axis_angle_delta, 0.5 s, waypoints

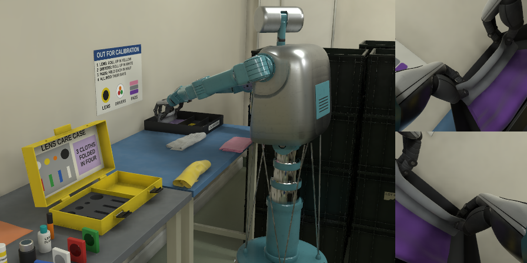R 761 -137 887, 32 3 -95, 94 9 33, 0, tips 15 40 123, 22 55 125, 5 54 124. L 729 34 887, 32 -2 -95, -95 7 -32, 0, tips 16 -41 123, 24 -55 125, 4 -56 124. Base. Camera -790 1945 1462, 54 -80 -26, -83 -56 1

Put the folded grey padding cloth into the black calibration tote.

right position: -1.5 -0.3 -1.3; rotation: -0.11 0.99 0.00 4.8; thumb: 0.3 2.4 -1.0; index: -0.2 -1.6 -0.7; middle: 0.0 -0.6 -0.3
left position: -1.4 -0.3 -1.2; rotation: 0.08 1.00 -0.01 4.1; thumb: 0.2 -2.5 -1.2; index: -0.4 1.5 -0.7; middle: 0.0 0.8 -0.4
